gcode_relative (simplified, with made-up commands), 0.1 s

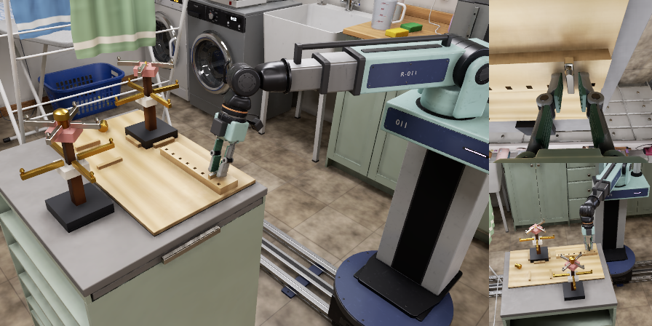R 632 -288 51, 32 0 -95, 0 100 0, 20. Base. Camera 1222 390 635, -60 -60 -53, -72 69 4

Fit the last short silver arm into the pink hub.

G91 G1 X-0.1 Y0.3 Z-1.1 A0.0 B0.0 C0.0 S0.0
